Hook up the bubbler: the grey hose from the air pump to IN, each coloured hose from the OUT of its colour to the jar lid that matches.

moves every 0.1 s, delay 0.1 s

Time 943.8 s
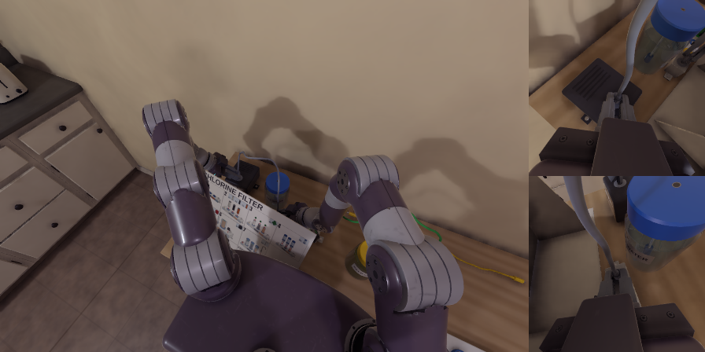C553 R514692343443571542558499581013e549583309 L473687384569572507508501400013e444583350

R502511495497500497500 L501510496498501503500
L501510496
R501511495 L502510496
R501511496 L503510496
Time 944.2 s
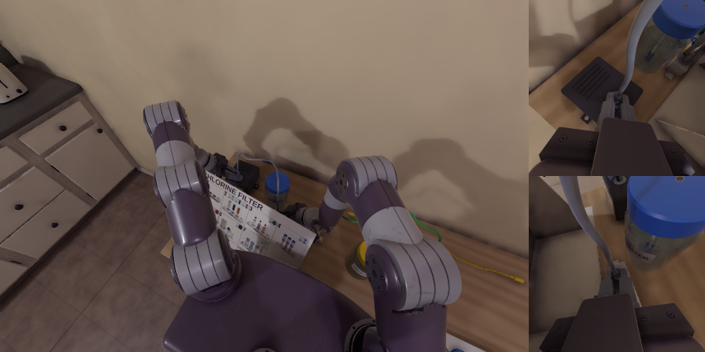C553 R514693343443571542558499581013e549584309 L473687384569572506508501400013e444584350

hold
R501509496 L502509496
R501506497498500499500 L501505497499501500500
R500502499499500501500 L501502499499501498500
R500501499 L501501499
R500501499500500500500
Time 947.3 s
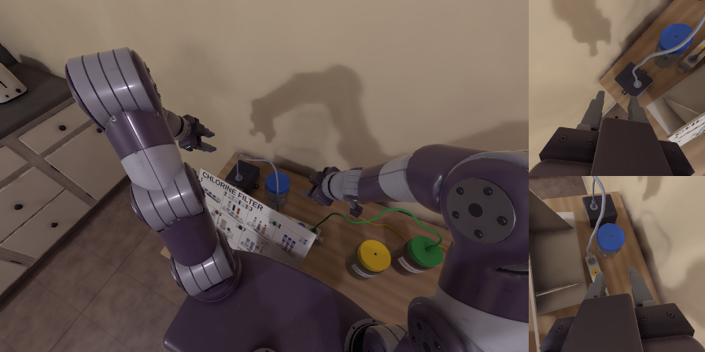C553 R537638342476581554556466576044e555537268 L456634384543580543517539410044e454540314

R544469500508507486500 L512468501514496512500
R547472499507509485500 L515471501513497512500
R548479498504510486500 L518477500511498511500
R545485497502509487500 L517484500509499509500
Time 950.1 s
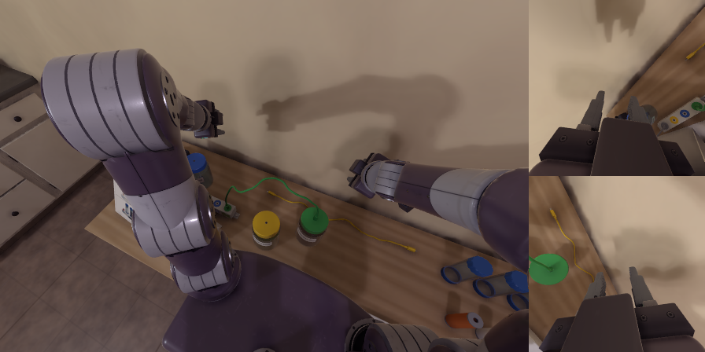C553 R567621342513575565553439559044e556532252 L465616385518572567509567426044e467531294

B505465500
R497499500 B504473499
B503482500
B501492500
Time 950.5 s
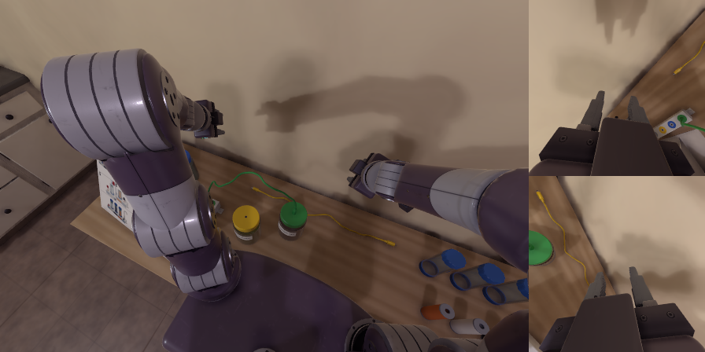C553 R567621342513575565553439559044e556532252 L465616385518572567509567426044e466531294

hold
hold
hold
hold
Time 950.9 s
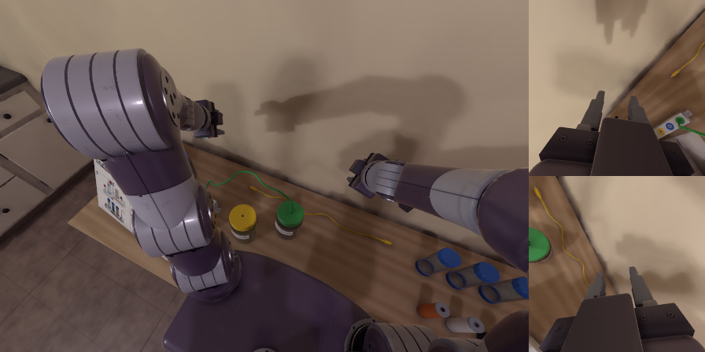C553 R567620342513575565553439559044e557532251 L465617385518572567509567426044e468531293

hold
hold
hold
hold
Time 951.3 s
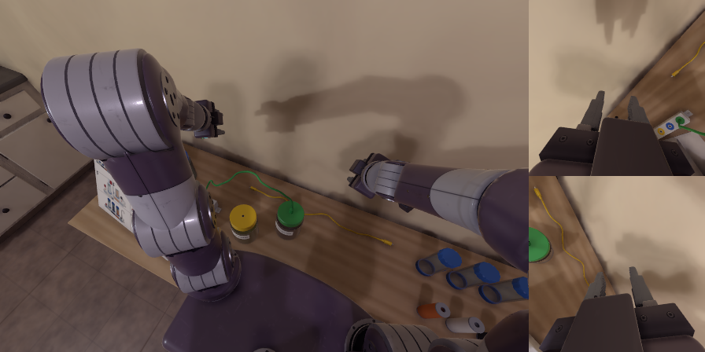C553 R567620342513575565553439559044e557532251 L465616385518572567509567426044e467531293

R513511494495499495500 L509514499497499507500
R526524488490498491500 L519529498493499513500
R532534488487499490500 L525539499491500516500
R531539488486499489500 L524543500491501516500
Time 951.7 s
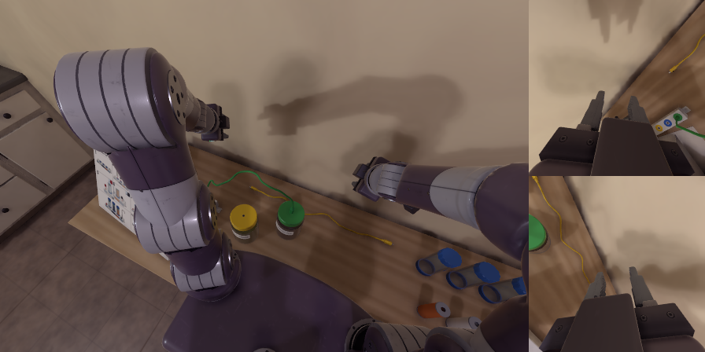C553 R572625339517578560548440565044e559533255 L469623385511577563504563423044e470532297

R529541487485499489500 L521544499491502516500
R528540486485500489500 L518542498490503515500
R529539485485501490500 L516540498490504515500
R530538485485501490500 L515538497491504515500
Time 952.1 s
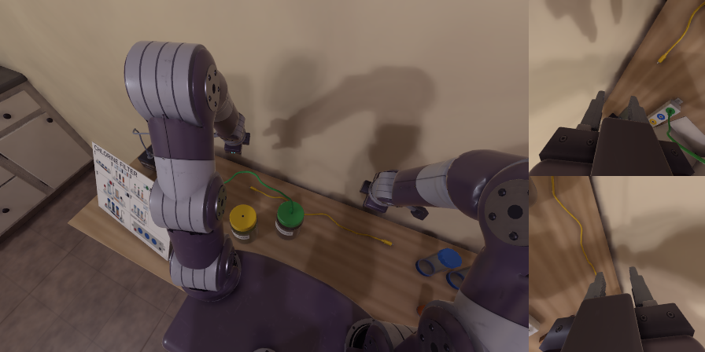C553 R585643334529586542538449577044e561538269 L478642384493585551488550415044e476537312

R532536485484502490500 L515535496493504516500
R533533484484503489500 L514533495493503516500
R534531483485504489500 L513531495494503516500
R534530483485505490500 L512529495495503516500
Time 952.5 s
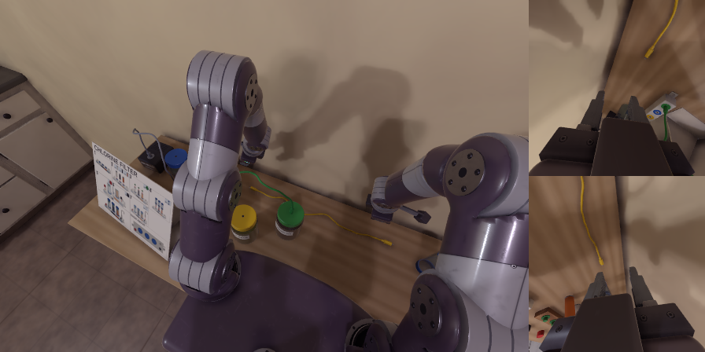C553 R598659328542588520534464587044e566547284 L484658383474588541473534410044e487547326

R532529484485505490500 L510529494495502516500
R530529485485505490500 L507530494495501516500
R527530487484504491500 L505531494495501516500
R523531488484504491500 L504534494495501515500
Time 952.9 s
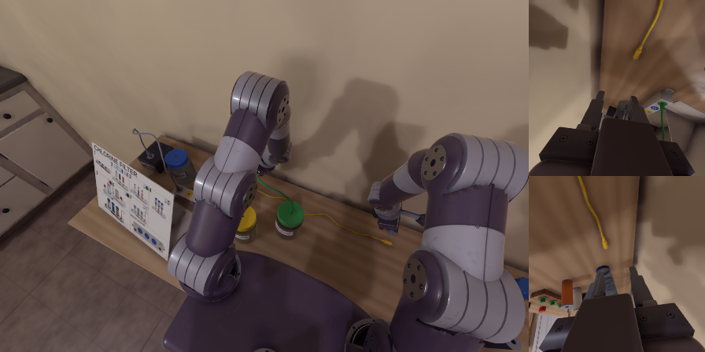C553 R612672322555583497536479591044e572561297 L488671381455582535463518409044e500560334

R516531490486504492500 L503535496495502513500
R509530492487504494500 L500533497496502511500
R504525495490503495500 L499528497498501508500
R501519497493502496500 L499521498499501505500
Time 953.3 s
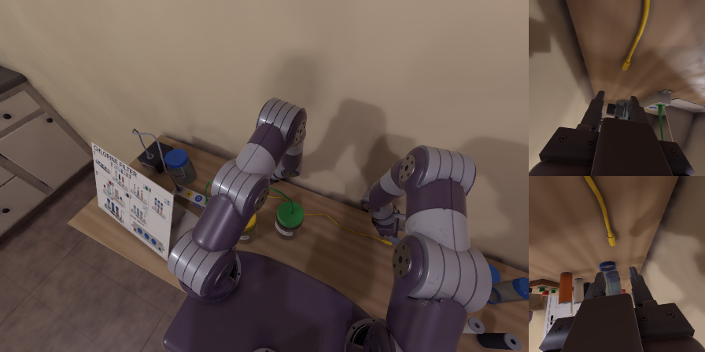C553 R620686317562574476541496591044e576579307 L489686379439573530459503409044e511578340

R500510498 L500511499
L500503499
L499499499500500500500
L499499499
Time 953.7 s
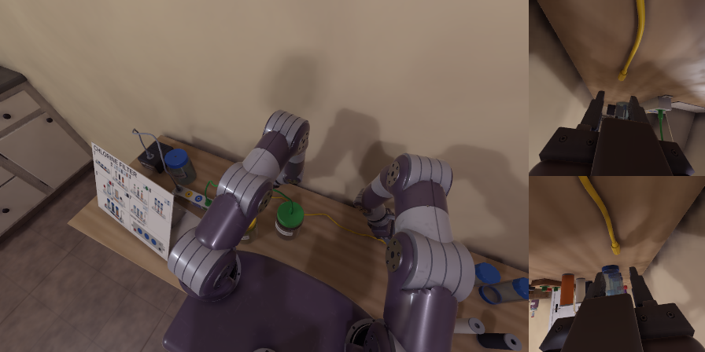C553 R620691317564571470542500591044e576586310 L489692379436571530458500409044e513585341

hold
hold
hold
R498511503500499500484 L498510498500501500484
R497522507 L496522497500502500500
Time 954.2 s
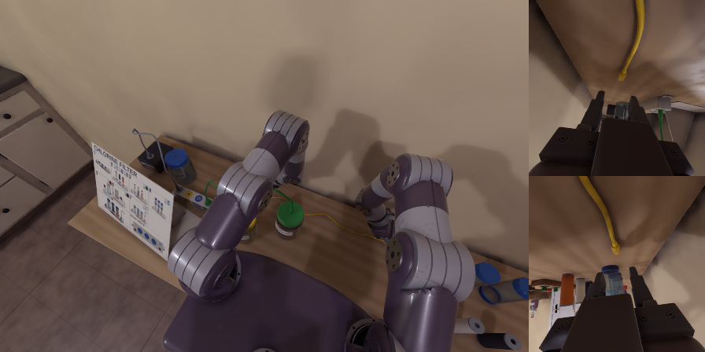C553 R620691317564571470542500591044e576586310 L489692379436571530458500409044e513586341

R497526506500499500500 L497526498
R498523502 L499523498
R499516499 L500516499
R500510499 L500510499
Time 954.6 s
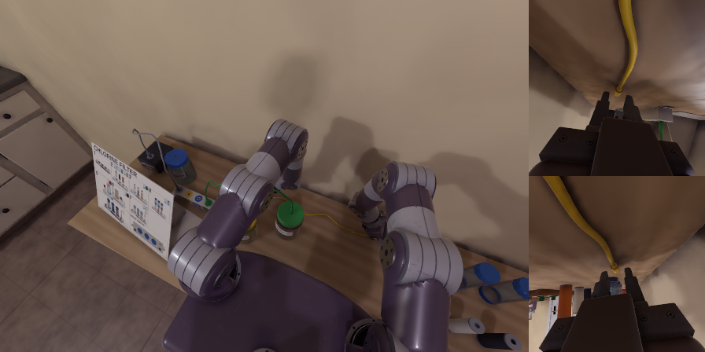C553 R620702319565570471541500591028e575596313 L488702378436571530457500410028e514594343

L499505498
R500503499
hold
hold
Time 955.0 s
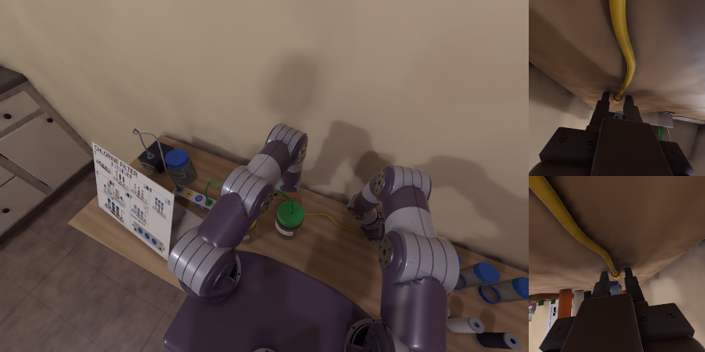C553 R620704320565570471541499591028e576598314 L488705379436571531456500410028e515597344

R500503499500500501471 L500501499500500500472
hold
hold
hold
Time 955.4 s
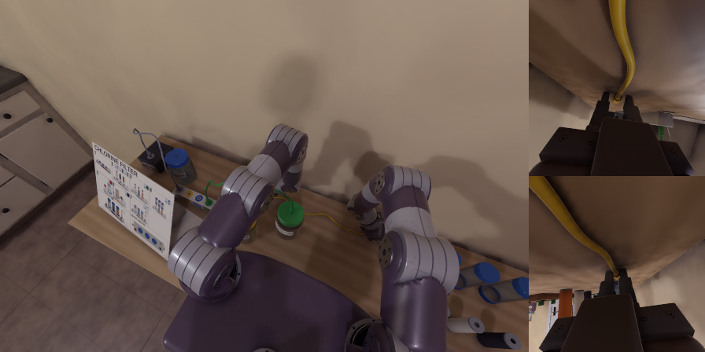C553 R620703320565570471541499591013e576598314 L488705379436570531456500410028e515597344

hold
L500501502
hold
L500501501500500499500
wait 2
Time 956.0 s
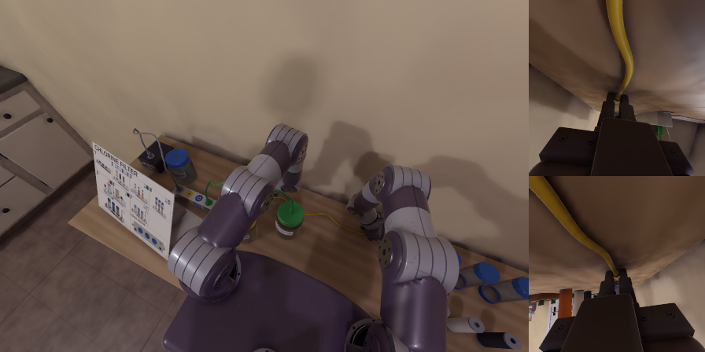C553 R620703320565570471541500591012e576598314 L488705378436570531457500410013e515597344

R498490499503501504500 L499489501500494494500
R495476500506503507500 L498478501500489490500
R491466501508504508500 L495470500501486488500
R487465500508505507500 L492469500502485488500
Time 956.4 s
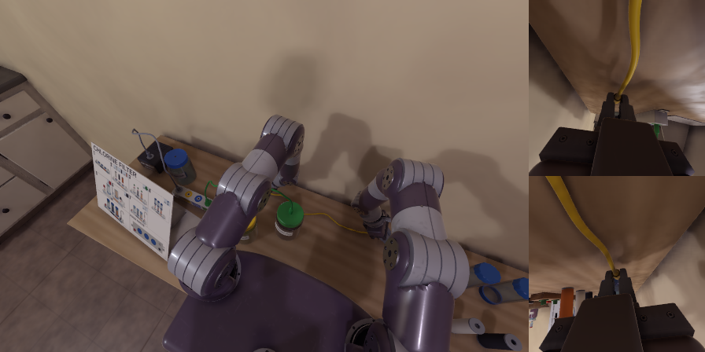C554 R618697319560576474543497590012e575591311 L487699378440576524466503406013e511591344

R484466501508506507500 L490470502503485488500
R482467503508506507500 L489472504503485488500
R480469504509505506500 L489473506504485488500
R478470504509504506500 L489473507505485488500
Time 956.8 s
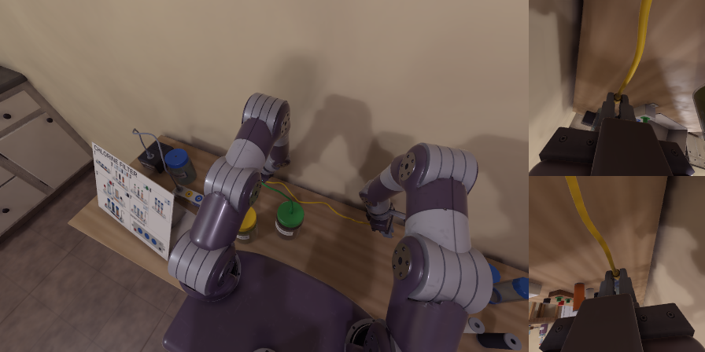C553 R611683321550584480550491586012e574574306 L484687380451586516490512401013e502576344

R476471504509504506500 L487474506506486489500
R476471504509504506500 L486476506506486489500
R475472503509503506500 L486477506506486489500
R474473504509502506500 L486477507507485490500
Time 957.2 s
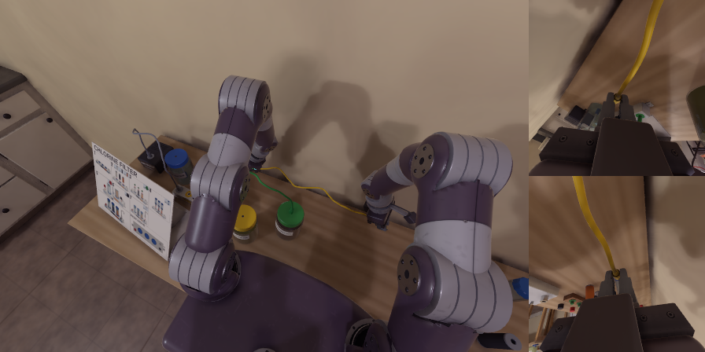C553 R601671323542590490556483581012e570560298 L479677384463592514514521403013e491564341

R473474505510502506500 L485477507508485490500
R472474505510501506500 L485478507508486490500
R471474504510501506500 L484478507508486491500
R470475505511500506500 L484478506508486491500
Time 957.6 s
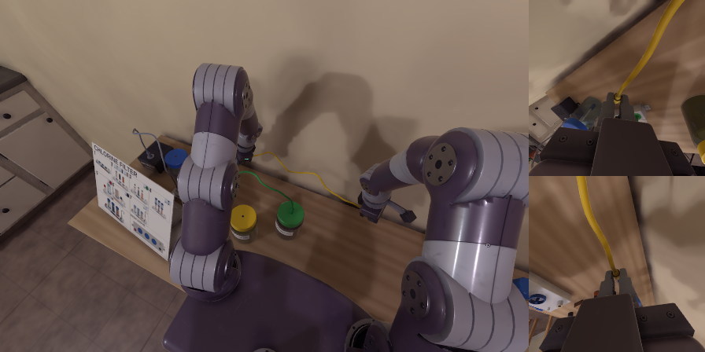C553 R590660326535594502559476577012e564549288 L472667387473595518538528412013e482556337

R469476505511500506500 L484479506508486491500
R468475504512499506500 L484480506509486491500
R467475505512498507500 L483481505509485491500
R467476505512498508500 L483481505509485491500
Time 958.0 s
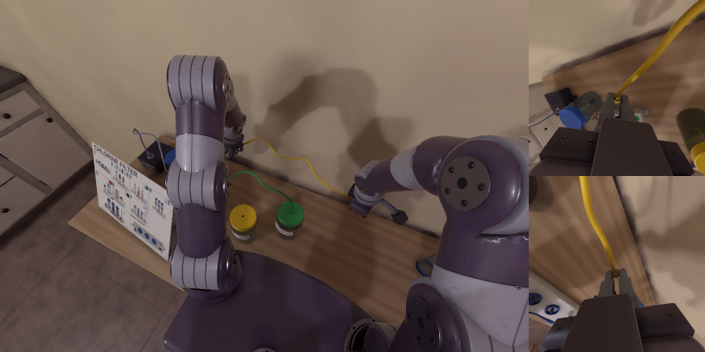C553 R576650328527594519560468573012e559541277 L465659390482595526560531426013e475550332

R466476505512498508500 L482481505509486492500
R465476504512497508500 L482481504509486492500
R463476504512496508500 L482482503509485492500
R462476504512496509500 L481483502509485492500
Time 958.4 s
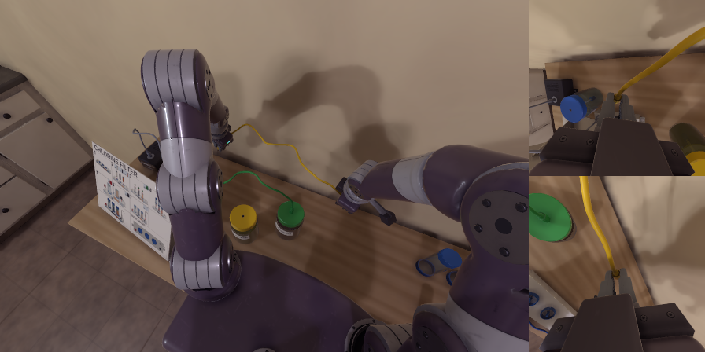C553 R561640331516592536561462569012e555536265 L458651393487593535578531446013e469545327

R461477503511496510500 L481484500509485493500
R460478503511495510500 L481485499509485493500
R459479502511495510500 L480486499509485493500
R458479502510495511500 L480487497508484493500
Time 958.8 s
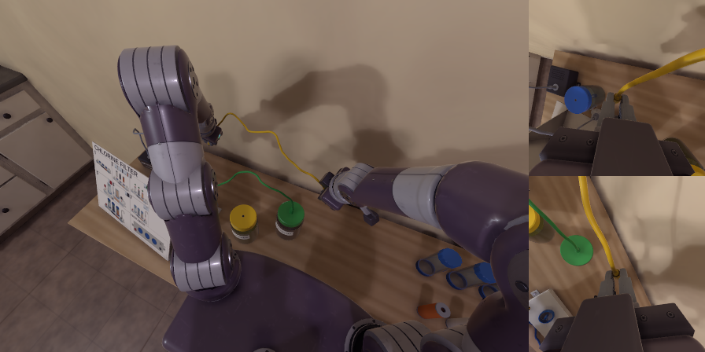C553 R545630333502586551562459567012e554533256 L449645394488589544591527469013e465542322

R457480501509495511500 L480488495508484493500
R456481500508494511500 L480491493508484493500
R455483499506494512500 L480493491507484493500
R455486498505495512500 L480496488506483493500
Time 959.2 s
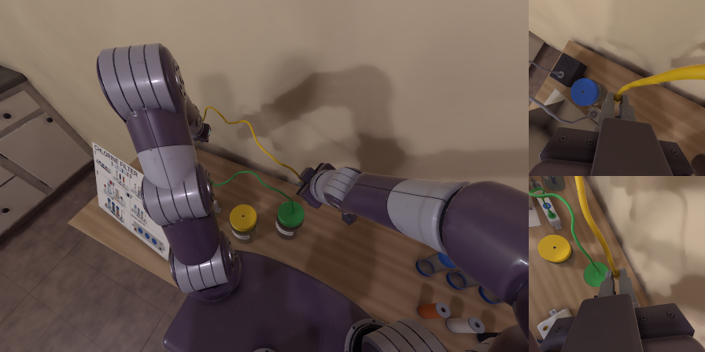C553 R527622334485578561564460566012e553533249 L440641392486585551598520495013e461540317

R455488497503496512500 L480499486506483494500
R456491496501496512500 L481503484505483494500
R457496495499497512500 L482508481504482495500
R459502494497498511500 L483513478504482495500
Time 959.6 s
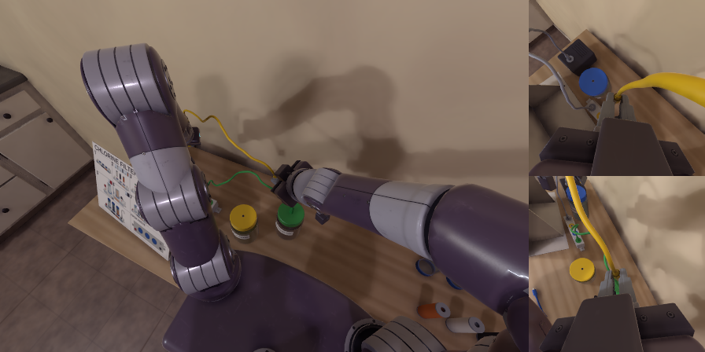C553 R508617334469572562566469569012e552533249 L432641387480582554597509522013e459539315

R462509492495499510500 L485520475503481496500
R465516491494499509500 L487526474503481497500
R470525492492500507500 L489533475503481499500
R475533492492501506500 L492539476504482501500
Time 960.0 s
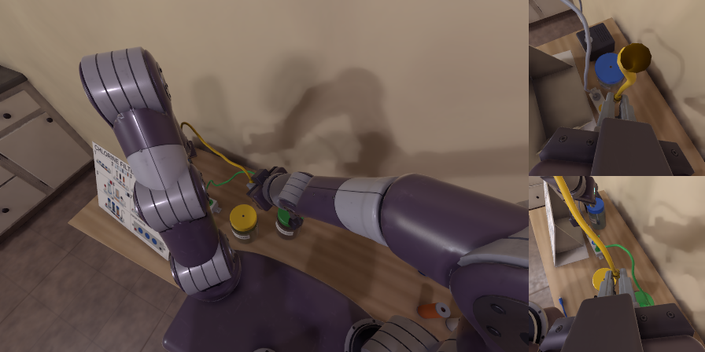C553 R492622331459572556568484571012e546535255 L426651376470580551588502548013e456541317

R481539493494502506500 L495543480505482503500
R487542494495501506500 L497543484506482504500
R493541495497501505500 L498539488507484504500
R497538496499500505500 L499535492507487505500
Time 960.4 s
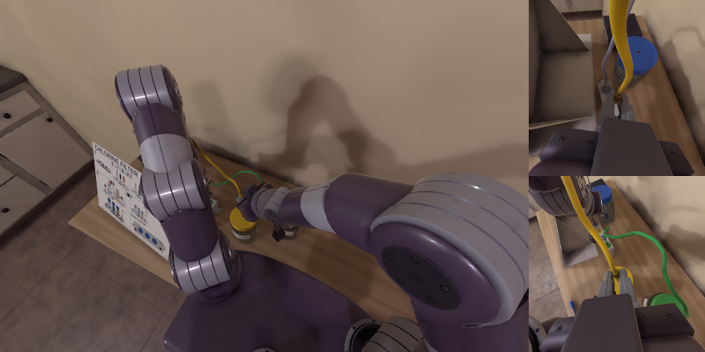C553 R484639329454574550571496571013e538541264 L423669368453575546571501570013e453554332

R499531497500500504500 L500528496504492503500
R500524497501500504500 L501521498502497501500
R500513498 L502511499
L502503499
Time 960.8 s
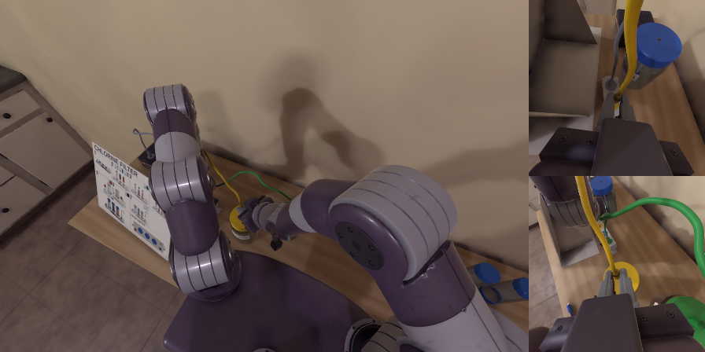C553 R484652328450571550571500570013e532549272 L422681366446571545564500577013e454569342

R501499498
hold
hold
hold
R500510501 L499511499
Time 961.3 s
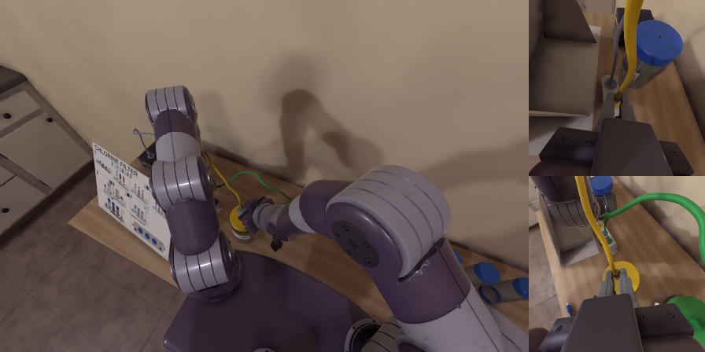C553 R484652328450571550571500570012e531550273 L422681366446571545564500577013e454571343

R501520502 L498523498
R501521502 L498522499
R501514500 L500515499
R501506498
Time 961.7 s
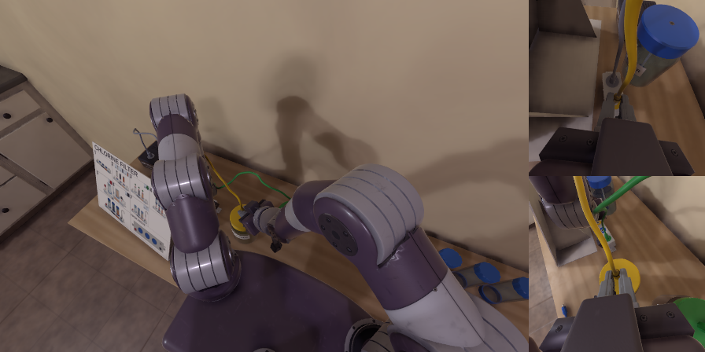C553 R484659329450571550571500570012e529555277 L422688366446571545564500577013e452578346

R501501498 L502500498
hold
hold
hold
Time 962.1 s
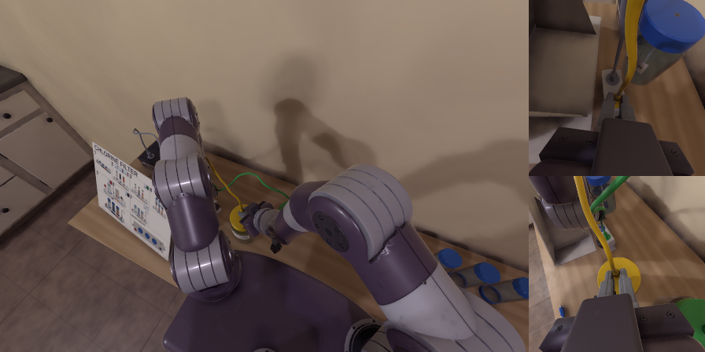C553 R484661330450571550571500570012e528556278 L422690366446571545564500577013e452580347

R500501499 L500500500
R500503499 L500502500
R501507498499500500500 L500505499500500500500
R501509498499500499500 L501507498499500499500
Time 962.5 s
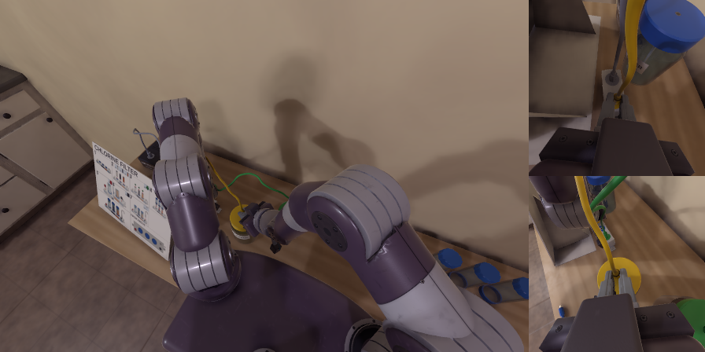C553 R483661330450571550571500570012e528557279 L422691366446571545564500577013e452581347

R501506498 L501505498
hold
hold
R502507498498499498500 L501506498
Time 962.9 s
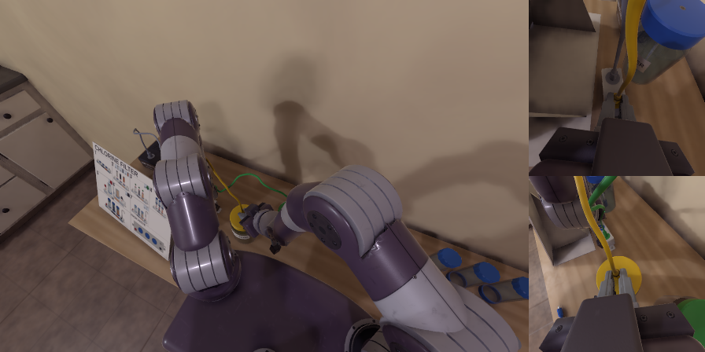C553 R483663330450570551571500570012e527558280 L422693367446571545564500577013e451582348

R502510497497499498500 L501509498498500498500
R502513497497500497500 L501510497497500497500
R503515497496500496500 L502512497
R503515496 L501511497
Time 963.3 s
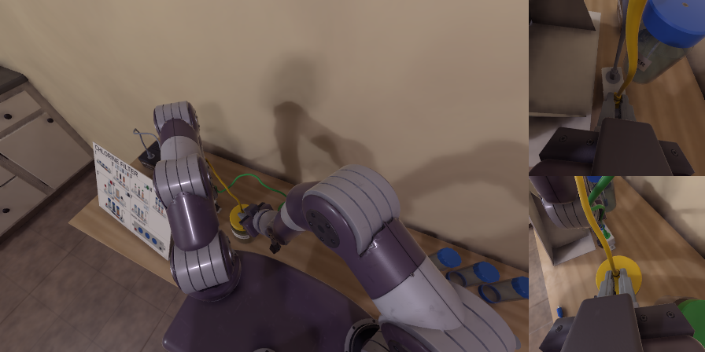C553 R483664331450571550571500571012e526559281 L421694367447572545564499577013e450583349

L502510497497500498500
R502513498 L501510497
R501512498 L500510498
hold
